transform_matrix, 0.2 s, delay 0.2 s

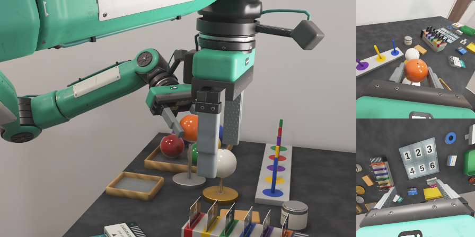R 662 7 269, 0 0 -100, 0 -100 0, 110. L 488 510 129, 66 -56 -50, -64 -77 0, 59. Camera 794 -594 480, -28 92 -28, 95 30 4
right matrix: 1.000 -0.001 -0.002 0.662 -0.001 -1.000 -0.002 0.007 -0.002 0.002 -1.000 0.269; gripper: 0.110
left matrix: 0.383 -0.642 0.664 0.488 -0.322 -0.766 -0.556 0.510 0.866 -0.001 -0.500 0.129; gripper: 0.059

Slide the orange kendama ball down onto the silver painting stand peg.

right matrix: 1.000 -0.001 -0.001 0.662 -0.001 -1.000 -0.001 0.007 -0.001 0.001 -1.000 0.269
left matrix: 0.383 -0.642 0.664 0.485 -0.322 -0.766 -0.556 0.511 0.866 -0.001 -0.500 0.119; gripper: 0.049
